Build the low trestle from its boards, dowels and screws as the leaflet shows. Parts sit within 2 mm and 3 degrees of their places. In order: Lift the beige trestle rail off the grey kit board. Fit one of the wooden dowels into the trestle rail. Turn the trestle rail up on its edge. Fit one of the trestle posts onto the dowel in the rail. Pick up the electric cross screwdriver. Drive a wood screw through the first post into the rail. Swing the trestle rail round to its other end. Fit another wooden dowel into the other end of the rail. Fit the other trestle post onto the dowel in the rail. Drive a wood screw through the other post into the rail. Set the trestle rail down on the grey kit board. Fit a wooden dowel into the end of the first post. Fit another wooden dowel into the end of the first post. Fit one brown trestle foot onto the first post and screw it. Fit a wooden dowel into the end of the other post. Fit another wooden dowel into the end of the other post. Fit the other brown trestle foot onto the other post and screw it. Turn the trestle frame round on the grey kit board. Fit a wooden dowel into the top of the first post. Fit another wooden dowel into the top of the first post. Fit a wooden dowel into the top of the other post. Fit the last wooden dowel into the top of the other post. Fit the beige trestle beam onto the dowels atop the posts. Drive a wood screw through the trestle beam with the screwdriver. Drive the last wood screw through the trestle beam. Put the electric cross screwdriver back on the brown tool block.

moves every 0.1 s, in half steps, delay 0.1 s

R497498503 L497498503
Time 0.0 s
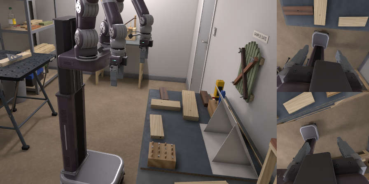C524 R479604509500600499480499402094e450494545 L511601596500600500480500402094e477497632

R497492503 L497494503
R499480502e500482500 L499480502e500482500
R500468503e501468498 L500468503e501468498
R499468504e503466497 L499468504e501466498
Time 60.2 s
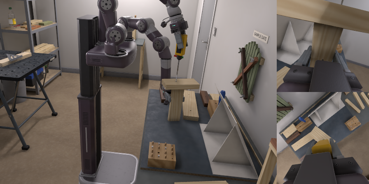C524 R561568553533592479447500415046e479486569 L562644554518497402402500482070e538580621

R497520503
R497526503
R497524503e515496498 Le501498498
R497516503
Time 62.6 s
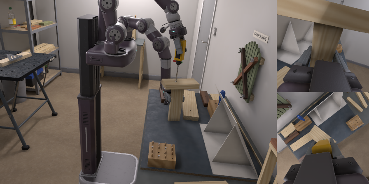C524 R561575554534592480448500415046e483486569 L562644554518497402402500482070e538580621

hold
R497522497
hold
hold
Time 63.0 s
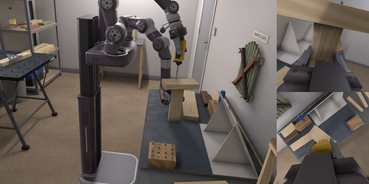C524 R561576553534592480448500415046e483486569 L562644554518497402402500482070e538580621

hold
R498522496
hold
hold
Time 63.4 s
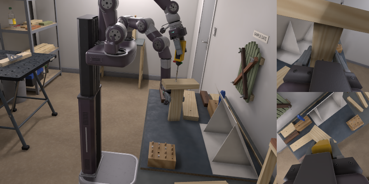C524 R561576553534592480448500415046e483486569 L562644554518497402402500482070e538580621

hold
R497520497
hold
R497520497
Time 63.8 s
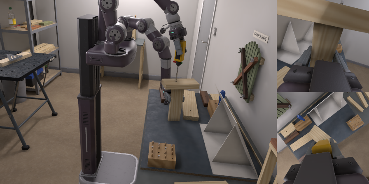C524 R561576553534592480448500414046e483486569 L562644554518497402402500482070e538580621

hold
R497522497
hold
hold
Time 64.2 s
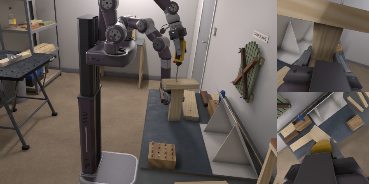C524 R561577553534592480448500414046e483486569 L562644554518497402402500482070e538580621

hold
R498522496
hold
hold
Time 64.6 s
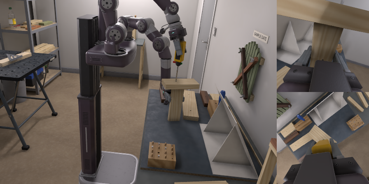C524 R561577553534592480448500414046e483486569 L562644554518497402402500482070e538580621

hold
hold
hold
hold
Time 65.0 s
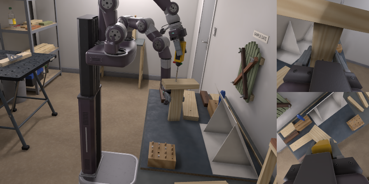C524 R561577553534592480448500414046e484486569 L562644554518498402402500482070e538580621

R497520497
R497522497
R497524497
hold
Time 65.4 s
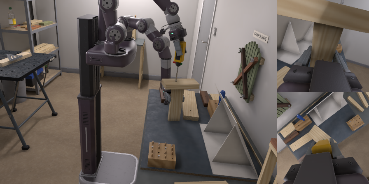C524 R561577553534592480448500414046e484486569 L562644554518498402402500482070e538580621

hold
hold
hold
R498522496
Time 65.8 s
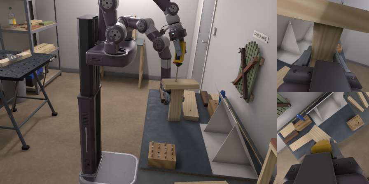C524 R561578554534592480449500414046e484487569 L562644554518498402402500482070e538580621

hold
R498522496
hold
R497524497
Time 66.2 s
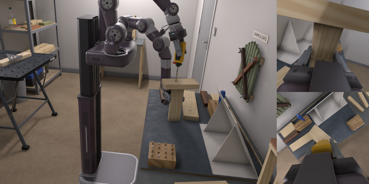C524 R561578553534592480448500414046e484487569 L562644554517498402402500483070e538580621

hold
hold
hold
R498524496
